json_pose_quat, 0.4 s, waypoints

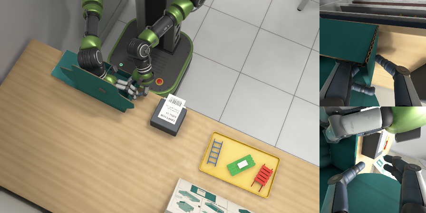R 536 170 110, 2 90 -43, -30 42 86, 42, tips 0 -26 145, 12 33 147, -12 32 146. L 486 155 31, 44 -23 -87, 9 97 -21, 7, tips 0 12 145, 12 -12 146, -12 -11 146. Base. Camera 954 470 1489, -30 -12 -95, -43 90 2
{"right": {"position": [0.536, 0.170, 0.110], "rotation": [0.090, -0.122, 0.838, 0.524], "gripper": 0.042, "thumb": [0.000, -0.026, 0.145], "index": [0.012, 0.033, 0.147], "middle": [-0.012, 0.032, 0.146]}, "left": {"position": [0.486, 0.155, 0.031], "rotation": [0.230, 0.022, 0.967, -0.112], "gripper": 0.007, "thumb": [0.000, 0.012, 0.145], "index": [0.012, -0.012, 0.146], "middle": [-0.012, -0.011, 0.146]}, "base": [0.000, 0.000, 0.000]}

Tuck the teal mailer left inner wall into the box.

{"right": {"position": [0.533, 0.170, 0.092], "rotation": [0.079, -0.118, 0.836, 0.531], "gripper": 0.082, "thumb": [0.000, -0.066, 0.144], "index": [0.012, 0.033, 0.146], "middle": [-0.012, 0.033, 0.146]}, "left": {"position": [0.487, 0.155, 0.030], "rotation": [0.227, 0.026, 0.969, -0.092], "gripper": 0.000, "thumb": [0.000, -0.005, 0.137], "index": [0.012, -0.001, 0.142], "middle": [-0.012, 0.004, 0.139]}}
